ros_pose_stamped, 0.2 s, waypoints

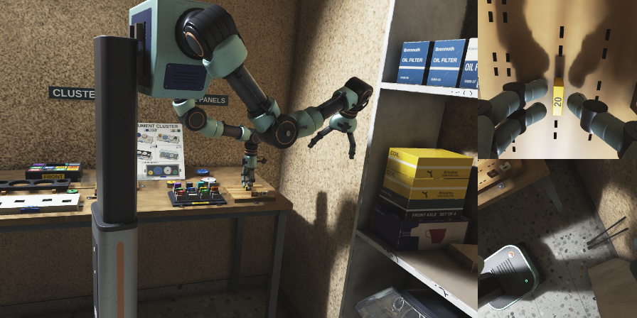R 608 -131 316, 9 42 -90, 85 -50 -15, 126, tips 0 -75 146, 12 74 147, -12 74 147. L 539 304 45, 0 0 -100, -17 -99 0, 17, tips 0 17 145, 12 -17 147, -12 -17 147. Base. Camera -285 -1057 561, 48 85 -24, 88 -47 7
right_pose: {position: {x: 0.6081, y: -0.1311, z: 0.3165}, orientation: {x: -0.853, y: -0.472, z: -0.147, w: 0.168}}
right_gripper: {position: 0.1261}
right_thumb: {thumb_x: 0.0000, thumb_y: -0.0749, thumb_z: 0.1456}
right_index: {index_x: 0.0115, index_y: 0.0736, index_z: 0.1467}
right_middle: {middle_x: -0.0115, middle_y: 0.0736, middle_z: 0.1467}
left_pose: {position: {x: 0.5395, y: 0.3041, z: 0.0455}, orientation: {x: -0.996, y: 0.084, z: -0.001, w: 0.001}}
left_gripper: {position: 0.0171}
left_thumb: {thumb_x: 0.0000, thumb_y: 0.0173, thumb_z: 0.1451}
left_index: {index_x: 0.0115, index_y: -0.0166, index_z: 0.1466}
left_middle: {middle_x: -0.0115, middle_y: -0.0170, middle_z: 0.1469}
base: {forward: 0.0000, left: 0.0000, turn_left: 0.000}

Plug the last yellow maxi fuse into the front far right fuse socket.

right_pose: {position: {x: 0.6084, y: -0.1311, z: 0.3161}, orientation: {x: -0.853, y: -0.472, z: -0.147, w: 0.168}}
left_pose: {position: {x: 0.5397, y: 0.3042, z: 0.0429}, orientation: {x: -0.996, y: 0.085, z: -0.002, w: 0.001}}
left_thumb: {thumb_x: 0.0000, thumb_y: 0.0176, thumb_z: 0.1452}
left_index: {index_x: 0.0115, index_y: -0.0168, index_z: 0.1466}
left_middle: {middle_x: -0.0115, middle_y: -0.0169, middle_z: 0.1470}
